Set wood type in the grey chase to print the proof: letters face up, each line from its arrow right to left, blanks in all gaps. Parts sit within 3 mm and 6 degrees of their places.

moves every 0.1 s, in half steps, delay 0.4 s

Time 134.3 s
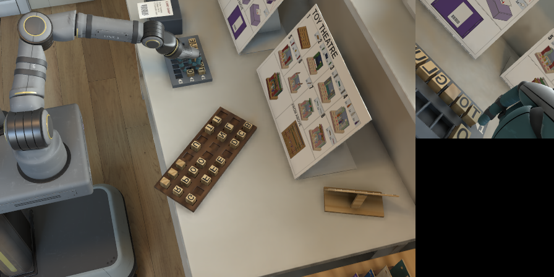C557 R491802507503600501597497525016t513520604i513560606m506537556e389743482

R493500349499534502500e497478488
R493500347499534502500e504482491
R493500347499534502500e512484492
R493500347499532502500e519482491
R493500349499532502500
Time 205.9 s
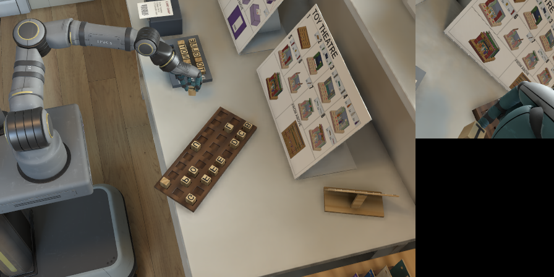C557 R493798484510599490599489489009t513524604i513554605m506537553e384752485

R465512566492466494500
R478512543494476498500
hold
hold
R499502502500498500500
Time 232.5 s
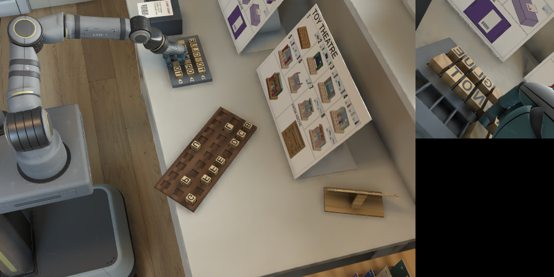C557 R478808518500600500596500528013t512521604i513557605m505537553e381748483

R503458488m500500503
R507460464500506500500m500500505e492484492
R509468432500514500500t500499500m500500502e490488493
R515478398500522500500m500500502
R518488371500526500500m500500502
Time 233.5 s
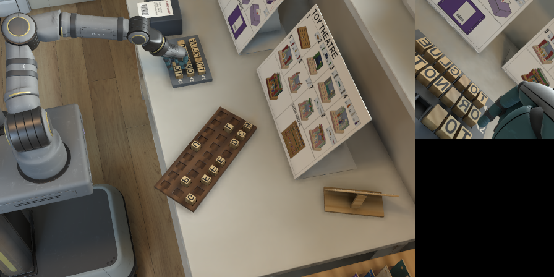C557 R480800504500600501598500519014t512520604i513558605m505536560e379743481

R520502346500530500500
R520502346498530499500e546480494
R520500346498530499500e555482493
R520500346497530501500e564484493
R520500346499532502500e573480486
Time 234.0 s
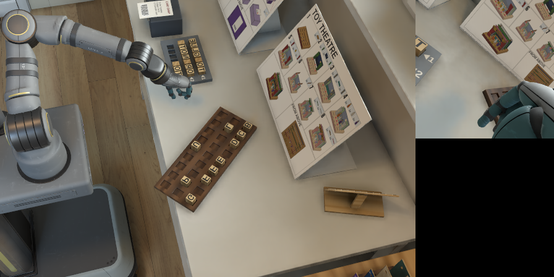C557 R485800475500600501600500498014t512520604i513558605m505536562e382738479

R521500344500532500500e580480480
R520500346500530500500e585480473
R520500346498530499500e589484469
R520500346498530499500e594486462
R520504346498530499500e598490455
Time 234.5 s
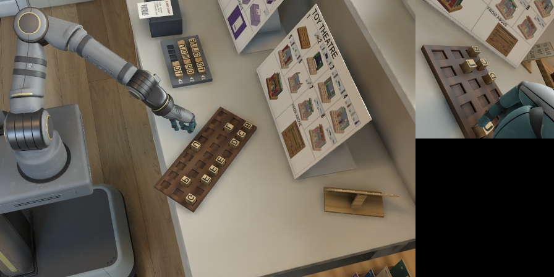C557 R488800448500600501598500480014t512520604i513558605m505536562e393733477

R520510350500530500500e599496451
R518516377500526500500
R512518411500520500500
R507514449
R502508475498508499500
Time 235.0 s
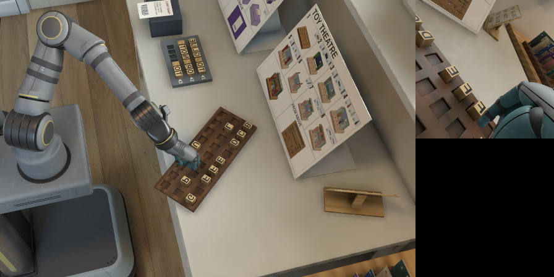C557 R493800415500600501591500459014t512520604i513558605m505536562e411730471

hold
hold
R501500498500500500500
hold
hold
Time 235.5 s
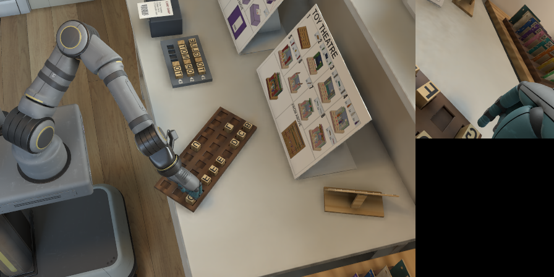C557 R496803398500600501585500448014t512520604i513558605m505536562e423730464

R505508498t501499500i500502500
R509516495
R509520493t500499500
R507520494
R503516497
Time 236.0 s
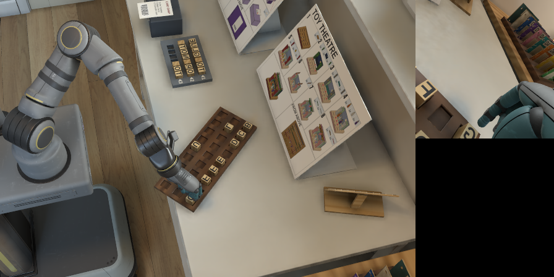C557 R496803397500600500585500447014t512520604i513558605m505536562e423731464

R503512499
hold
hold
hold
hold
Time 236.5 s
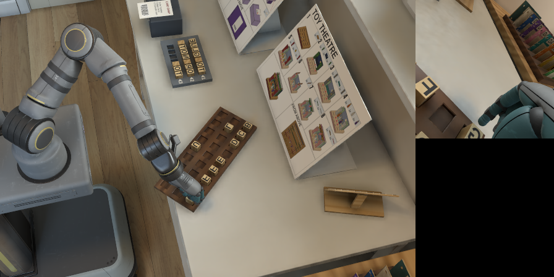C557 R497807397500600500585500447016t513519604i513560605m505536562e425731463

hold
Rt500502500i500497500
Rt500505500i500495500
hold
Rt500504500i500495500
Rt500504500i500495500
Rt500502499i500497499
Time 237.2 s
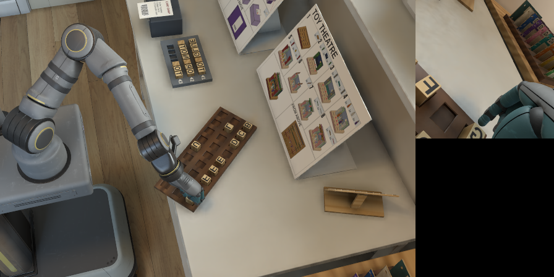C557 R497807397500600500585500447015t513520604i513559605m505536562e426731463

Rt501506498i501494498m500500499
Rt501510497i502490497m500500497
hold
R500490500t500510498i501490497m500500497
R500480500m500500497
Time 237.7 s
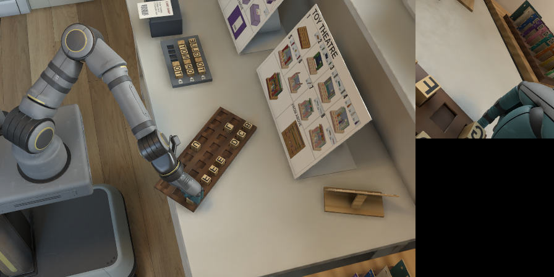C557 R497807397500600500585500447010t513523605i513555606m505536562e426731463

R499462502
R498452510t501510497m500500497
R496454535498494499500e461496525
R490466563496488498500e445500537
R484480598494480498500m500500498e423504548
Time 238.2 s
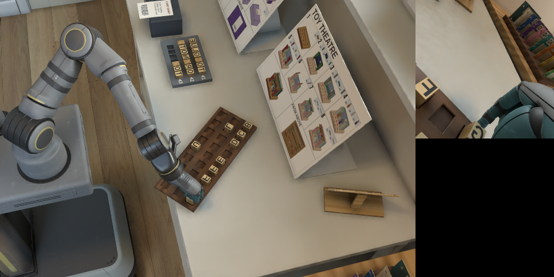C557 R497806397500600500585500447009t513524604i513554605m506536558e425731463

R481490622493476497500e407510554
R479494637493474495500e397516554
R477498645493472495500m500501499e394524550
R477500647493472495500
R477500647493472497500
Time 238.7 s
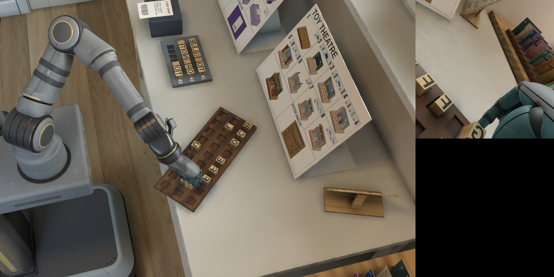C557 R495798407501600498588498453009t512524604i513554605m506536554e417730468

R477500647493472497500
R477500647493472497500e406542523
R477500647493472495500e412546517
R477500647495474496500e421546512
R475500646495474496500e427544508
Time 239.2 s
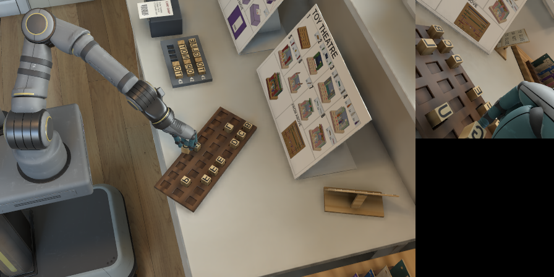C557 R491798435505600493595493470009t512524604i513554605m506537553e397735478

R475498646494472498500e439544506
R477498647493472497500
R477500647493472497500
R477500647493472495500
R475500646493472495500
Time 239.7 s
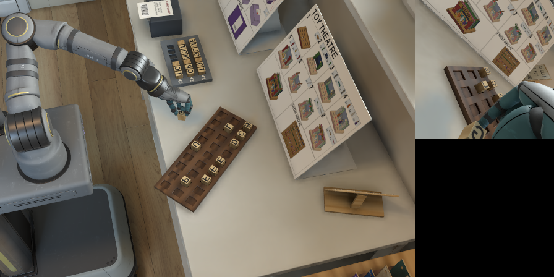C557 R486798464510599490599489488009t512524604i513554605m506537553e380744481

R477500647493472495500e485536504
R477500647493472495500e491540507
R477504647493472495500e501540509
R477508640495474496500e509536510
R482514614494476498500
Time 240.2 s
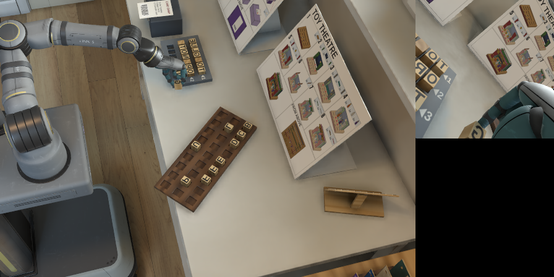C557 R482798490514598487599486506009t512524604i513554605m506537553e371751482

R487516581496482498500
R491512546498488499500
R497506523
hold
hold
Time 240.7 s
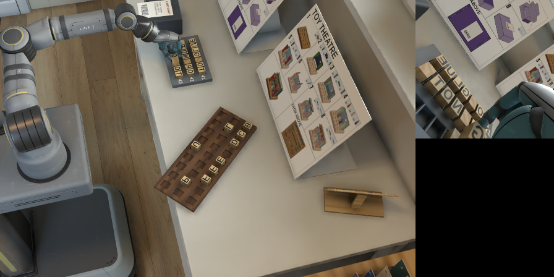C557 R477799520520597486595484525009t512524604i513554605m506537553e372759484

hold
hold
R501510498501500498500
R501520498501502498500
R501524498
R503522499
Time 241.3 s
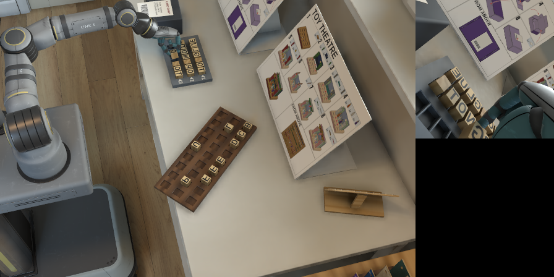C557 R476800524521597486594484529009t512524604i513554605m506537553e373760484

R500518500
R497516501502500501500
R501512498509500510500
R505512493517500522500
R511512489523500532500
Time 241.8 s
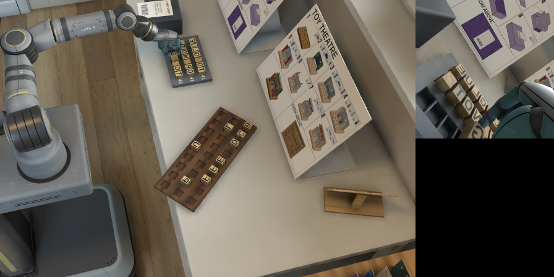C557 R476804524522597486594483528009t512524604i513554605m506537553e372762484

R514514488526500537500
R512510492521500528500
hold
hold
hold
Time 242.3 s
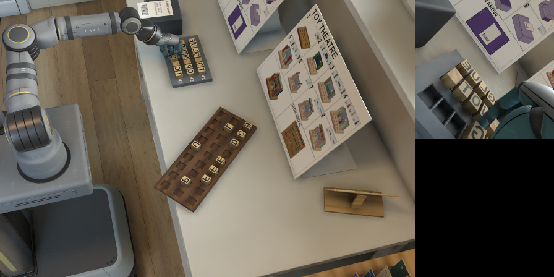C557 R476807523511599494596491527009t512524604i513554605m506537553e375757484

hold
Rt501508498i501493498
Rt500503499i500498499
Rt500499500i500501500
Rt500499500i500501500
Rt500498500i500502500
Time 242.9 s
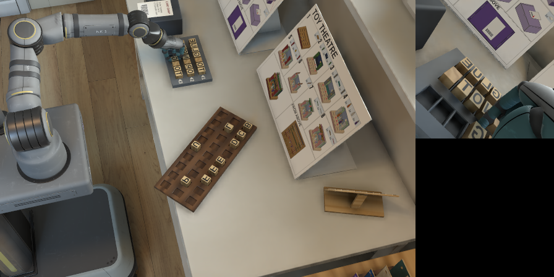C557 R477808523501600501596499527009t512524604i513554605m506537553e380751484

R501500498
Re499508502
hold
Ri500501500m500499504
Rm500499506
Ri500501500m500499506
hold
Ri500501500
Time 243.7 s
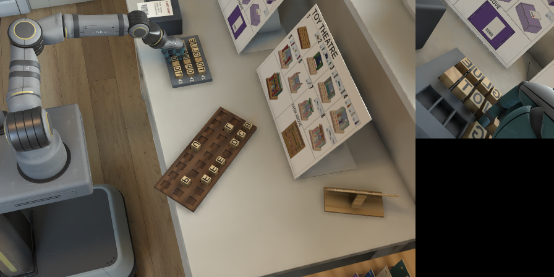C557 R477808523501600501596499527013t512521604i513557605m506537553e380752484

hold
R501490498i500502501
R501478498
R503464497
R507456490i500499500m500500501
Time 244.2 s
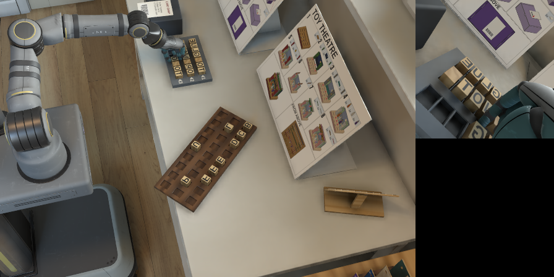C557 R477808523501600501596499527013t512521604i513557605m506536560e380752484

R519460471499510502500t501499500m500500502
R535470448499520502500
R553480421500530500500e526504505
R566490400500536500500e534506506
R574496388500540500500m500501501e544512508
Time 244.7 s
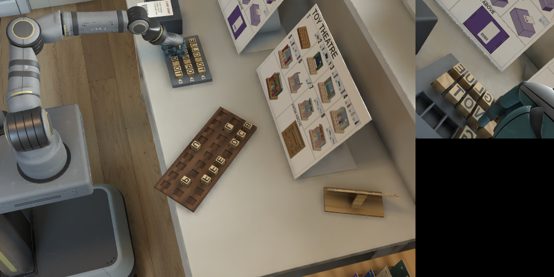C557 R477803522501600501596499527014t512521604i513559606m506536560e380750484

R578498383500542500500
R580500380499542502500
R580500380500542500500
R580498380500542500500e572514500
R578498379500542500500e575518497
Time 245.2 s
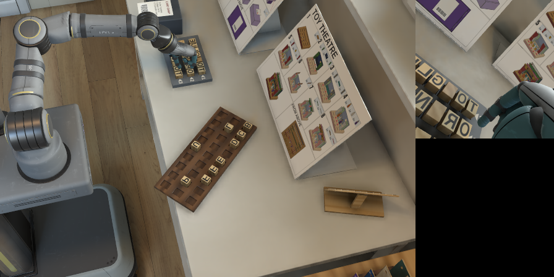C557 R488800506501600501600499506015t513520604i513558606m506536562e385750484

R578500379498542499500
R578500379498542499500
R578506379500542500500
R575510384500540500500
R562516405500536500500e577526478
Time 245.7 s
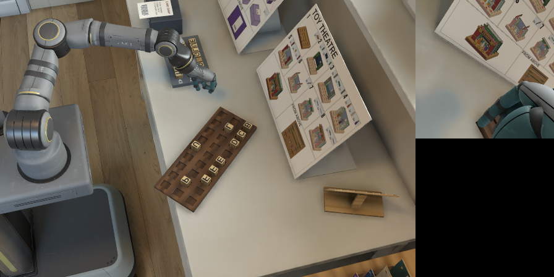C557 R504800483500600501597500477015t513520604i513558606m506537562e398751485

R544518432500528500500e557528483
R526514459500518500500
hold
hold
hold
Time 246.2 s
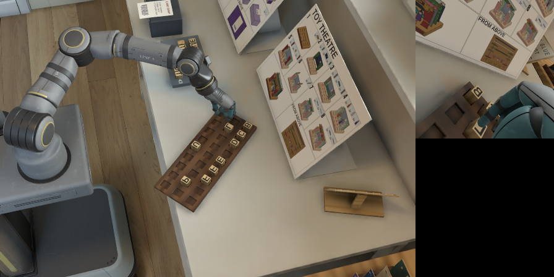C557 R518801462500600500588500452015t513520604i513558606m506537562e415755481

hold
R509508495t500499501i500501500
R517514492
R517520492500502500500t500499500
R511520494
R506516496
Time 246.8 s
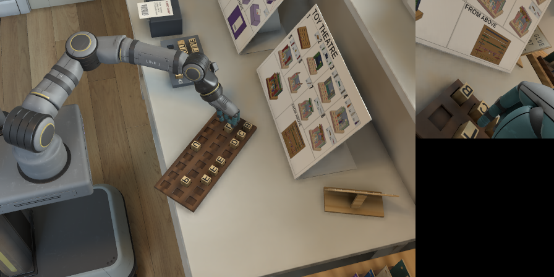C557 R521803458500600500585500447015t513520604i513558606m506537562e419757480

R503512499500500500500
R501508498
hold
hold
hold
